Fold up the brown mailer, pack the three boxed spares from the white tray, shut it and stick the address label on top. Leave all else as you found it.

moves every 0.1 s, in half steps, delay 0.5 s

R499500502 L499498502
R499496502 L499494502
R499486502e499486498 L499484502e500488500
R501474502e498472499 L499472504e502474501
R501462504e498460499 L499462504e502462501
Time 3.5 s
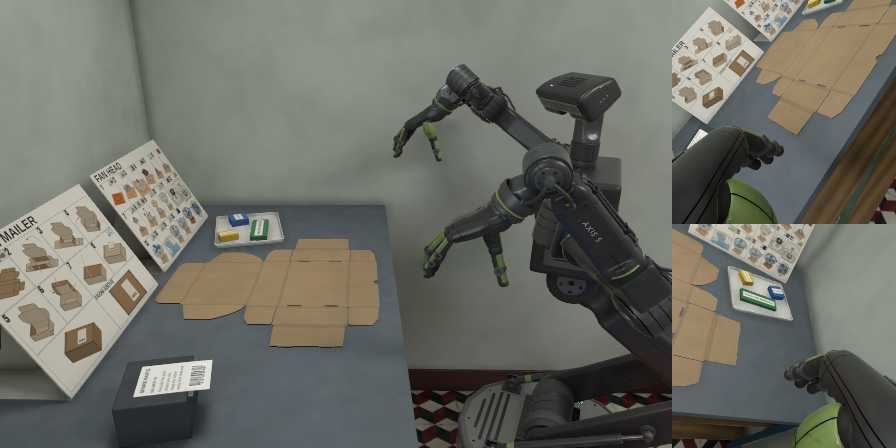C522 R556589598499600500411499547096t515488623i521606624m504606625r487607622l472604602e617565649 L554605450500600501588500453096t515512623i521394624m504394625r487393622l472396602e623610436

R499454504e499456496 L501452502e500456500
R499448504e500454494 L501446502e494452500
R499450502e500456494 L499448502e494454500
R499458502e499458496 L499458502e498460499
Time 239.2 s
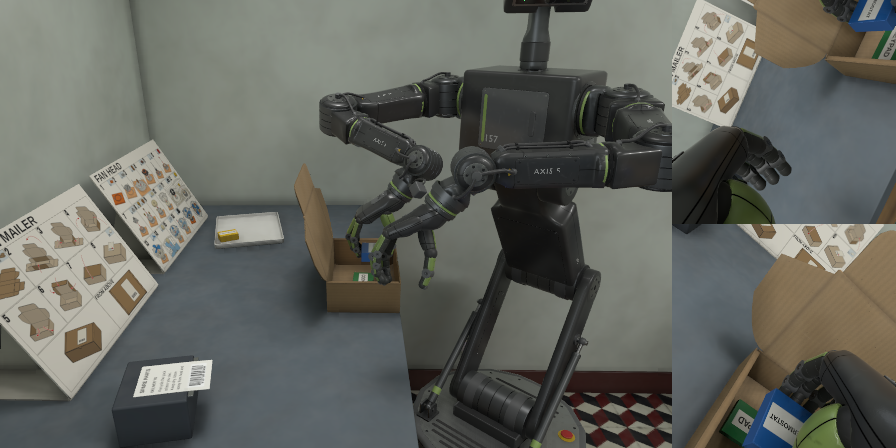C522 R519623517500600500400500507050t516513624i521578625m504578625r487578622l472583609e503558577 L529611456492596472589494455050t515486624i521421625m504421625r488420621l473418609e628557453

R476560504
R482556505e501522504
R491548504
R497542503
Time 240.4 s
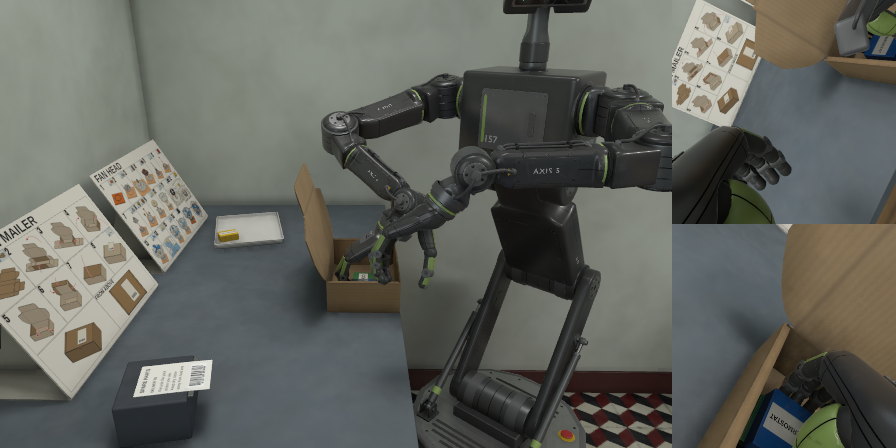C522 R513647518500600500400500507050t515513624i521577625m504578625r487577621l472583609e504570579 L529610456492596472589494455050t515486624i521421625m504421625r488420621l473418609e628557453

Rt500497500i500503500m500503500r500503500l500504500
Rt500496500i500505500m500505500r500505500l500506500
Rt500490500i500512500m500512500r500512500l500508499
Rt500493500i500510500m500510500l500505499
Rt500496500
Rl500501500
hold
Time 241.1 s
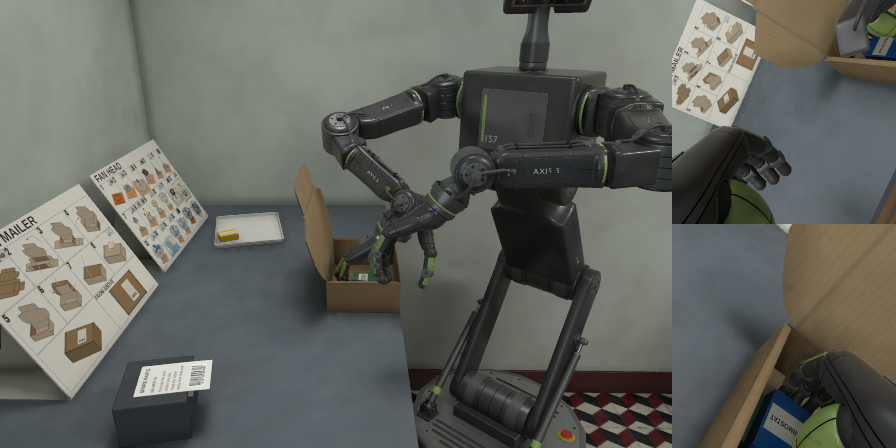C522 R513647518500600500400500507055t515510624i521580625m504580625r487579622l472585609e504570579 L529610456492596472589494455050t515486624i521421625m504421625r488420621l473418609e627557453

hold
hold
R502494501
R502476501
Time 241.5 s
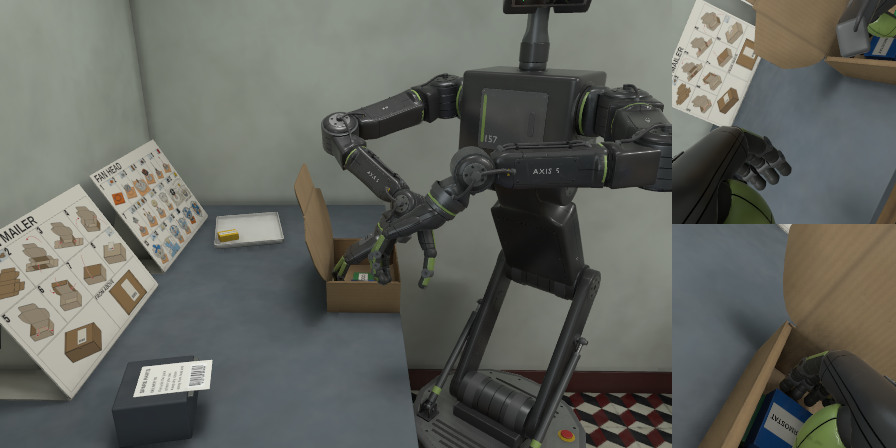C522 R513647518500600500400500507073t515503624i521590625m504590625r487590622l472592608e504570579 L529610456492596472589494455050t515486624i521421625m504421625r488420621l473418609e627557453

R504454501
R508444502e494468498
R514444502
R518446501
R517446505501502498500
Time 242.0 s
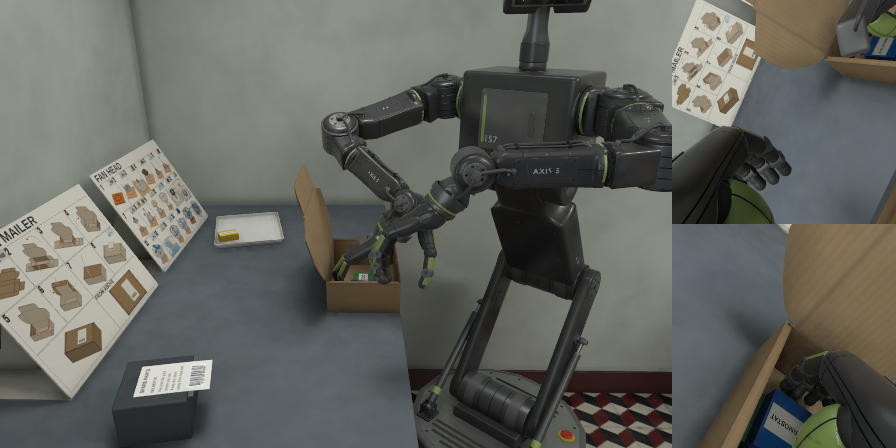C522 R513646518500600500400500507073t515503624i521590625m504590625r487591622l472591609e504569579 L529610456492596472589494455050t515486624i521421625m504421625r488420621l473418609e627557453

R503442534498510493500
R487438567496518486500
R480438584494522484500e474464590
R480436586494522484500
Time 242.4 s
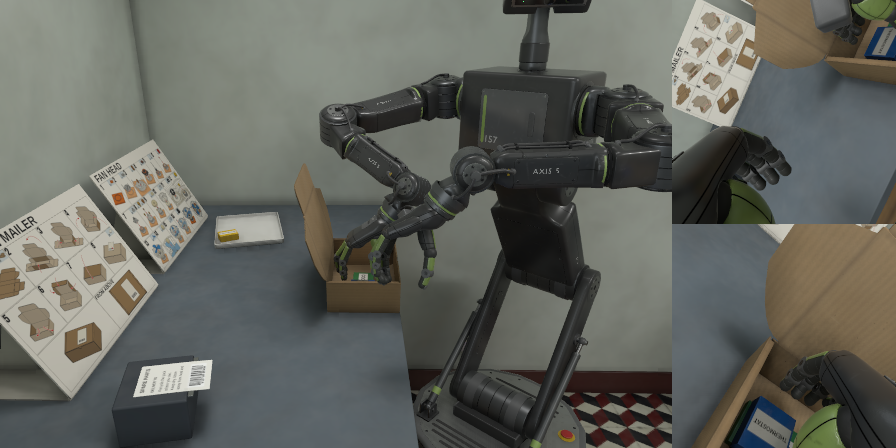C522 R515634518500600499400500507073t515503624i521590625m504590625r487591622l472591609e503563579 L529610456492596472589494455050t515486624i521421625m504421625r488420621l473418609e628557453

R480436584496522484500
R481438582497522482500
R481436582495522482500
R481436582494522484500
